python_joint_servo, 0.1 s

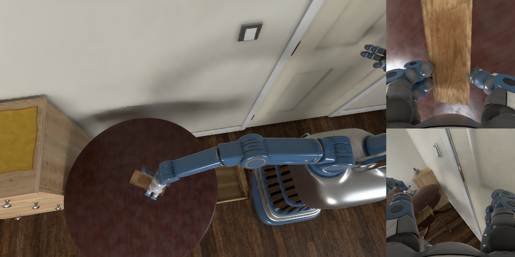R joints 3 8 -20 134 80 73 -33, 393 -112 1125, 39 92 -7, 82 -38 -43, 115, tips 0 -72 116, 15 70 117, -15 70 117. L joints 80 52 -19 44 15 43 57, 55 881 855, -4 39 -92, 85 -46 -23, 50, tips 0 36 109, 15 -34 111, -15 -38 111. Torso joints 147. Camera -98 735 1890, 36 -6 -93, -16 -99 0
right.servo_j([0.047, 0.147, -0.345, 2.343, 1.389, 1.278, -0.578])
right.gripper.move(0.115)
right.move_thumb(0.000, -0.072, 0.116)
right.move_index(0.015, 0.070, 0.117)
right.move_middle(-0.015, 0.070, 0.117)
left.servo_j([1.393, 0.913, -0.334, 0.760, 0.261, 0.744, 0.991])
left.gripper.move(0.050)
left.move_thumb(0.000, 0.036, 0.109)
left.move_index(0.015, -0.034, 0.111)
left.move_middle(-0.015, -0.038, 0.111)
torso.move(0.147)

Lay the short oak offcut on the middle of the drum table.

right.servo_j([0.043, 0.135, -0.344, 2.342, 1.386, 1.274, -0.563])
left.servo_j([1.392, 0.903, -0.334, 0.765, 0.259, 0.746, 0.991])
left.gripper.move(0.035)
left.move_thumb(0.000, 0.020, 0.102)
left.move_index(0.015, -0.020, 0.104)
left.move_middle(-0.015, -0.018, 0.100)
torso.move(0.122)
